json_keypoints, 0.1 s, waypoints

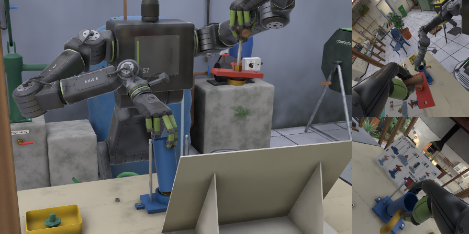R 499 -120 169, 24 6 -97, 94 24 25, 50, tips 15 14 124, 24 78 125, 6 79 125, -11 43 56, -22 42 51. L 519 93 446, -1 0 -100, 4 100 0, 0, tips 15 -41 123, 24 -53 124, 5 -50 123, -10 -43 56, -22 -42 51. Base. Camera 1591 -519 612, -89 35 -30, 36 93 1
{"right": {"points": [470.2, -126.8, 285.4, 466.4, -128.0, 160.5, 531.7, -111.3, 177.7], "thumb": [14.5, 14.2, 124.5], "index": [23.8, 78.2, 125.4], "middle": [6.0, 79.3, 125.3], "ring": [-10.5, 43.1, 55.7], "little": [-22.1, 41.9, 50.6]}, "left": {"points": [520.2, 93.4, 565.5, 519.4, 103.2, 445.5, 518.5, 83.2, 445.6], "thumb": [15.0, -41.1, 122.8], "index": [24.0, -52.6, 124.5], "middle": [5.5, -50.0, 123.4], "ring": [-10.0, -43.0, 55.8], "little": [-21.9, -41.9, 50.8]}, "base": [0.0, 0.0, 0.000]}

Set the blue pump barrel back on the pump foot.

{"right": {"points": [471.1, -126.1, 287.7, 471.4, -126.1, 164.6, 523.9, -112.7, 177.3], "thumb": [17.5, 52.5, 113.5], "index": [21.8, 59.1, 120.7], "middle": [5.4, 60.2, 119.3], "ring": [-10.7, 43.4, 55.5], "little": [-21.7, 41.9, 50.5]}, "left": {"points": [519.2, 93.6, 568.5, 518.9, 104.2, 448.6, 518.1, 84.2, 448.5], "thumb": [23.9, -71.9, 105.9], "index": [17.7, -28.9, 111.6], "middle": [5.5, -47.0, 122.0], "ring": [-10.3, -42.3, 56.0], "little": [-21.2, -41.1, 51.5]}, "base": [0.1, -0.6, 0.000]}
